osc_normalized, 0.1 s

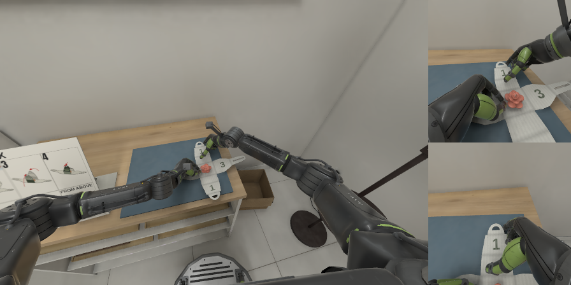R 589 -3 38, -7 64 -77, 98 -11 -19, 58, tips 15 -3 124, 14 97 125, 6 44 74, -10 40 66, -21 39 60. L 485 26 18, 18 -62 -76, -97 -22 -5, 0, tips 18 -40 122, 17 -55 123, 6 -44 69, -10 -40 61, -21 -40 55. Base. Camera 103 -8 587, 69 -7 -72, -10 -99 0

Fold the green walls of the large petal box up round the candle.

[-0.034, -0.013, 0.079, -0.001, -0.015, 0.045, -0.21, 0.000, 0.000, 0.000, 0.000, 0.000, 0.000, 0.000, 0.000, 0.000, 0.000, 0.000, 0.000, 0.000, 0.000, 0.000, 0.000, 0.000, 0.000, 0.000, 0.000, 0.000, 1.00, -0.002, -0.015, -0.001, 0.003, 0.011, -0.003, 0.000, 0.000, 0.000, 0.000, 0.000, 0.000, 0.000, 0.000, 0.000, 0.000, 0.000, 0.000]
